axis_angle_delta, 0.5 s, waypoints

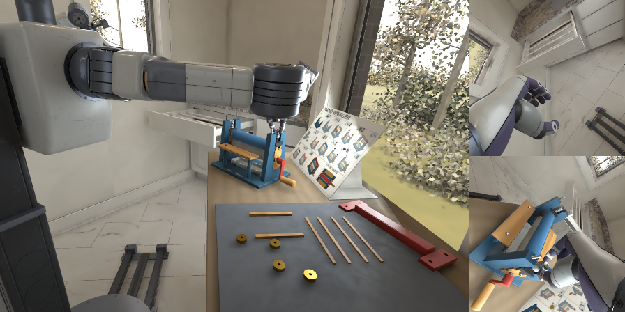R 553 -442 1042, 27 -9 -96, 33 94 0, 6, tips 15 32 125, 15 62 126, 6 45 64, -10 41 58, -22 41 52. L 471 350 1219, 0 0 -100, -98 -20 0, 42, tips 15 -18 125, 21 -75 125, 4 -76 125, -12 -76 122, -27 -78 109. Base. Camera -301 -707 1258, 83 43 -35, 47 -88 4

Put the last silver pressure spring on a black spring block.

right position: 0.0 0.0 -1.3; rotation: 0.59 -0.05 -0.81 0.2; gripper: 0.0; thumb: 0.1 0.8 -0.2; index: 0.1 -0.9 -0.3; middle: 0.0 0.0 0.0; ring: 0.0 0.0 0.0; little: 0.1 0.0 0.1
left position: 0.0 0.0 0.0; gripper: 4.2; thumb: 0.0 0.1 0.0; index: 0.0 0.1 0.1; ring: 0.0 0.0 0.0
base: 0.0 0.0 0.0
